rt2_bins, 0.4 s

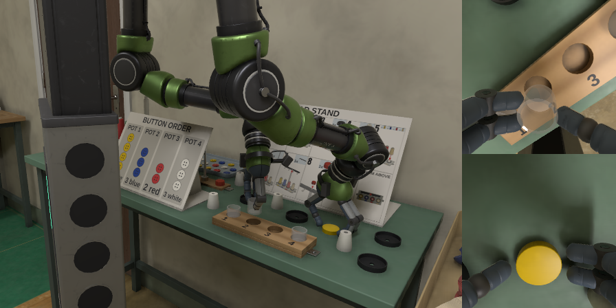R 435 -150 3, 1 -3 -100, 27 -96 3, 49, tips 0 -34 130, 12 33 132, -12 32 131. L 263 -65 64, 1 5 -100, -35 -94 -5, 27, tips 0 23 129, 12 -22 130, -12 -21 130. Base. Camera -186 -779 429, 45 85 -27, 89 -46 3

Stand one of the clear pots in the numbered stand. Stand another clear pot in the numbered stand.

0 128 128 129 128 128 128 172 128 135 126 128 124 127 128 124 128 129 130 112 131 129 128 229 128 128 128 128 128 128 128 128 128 128 128 128
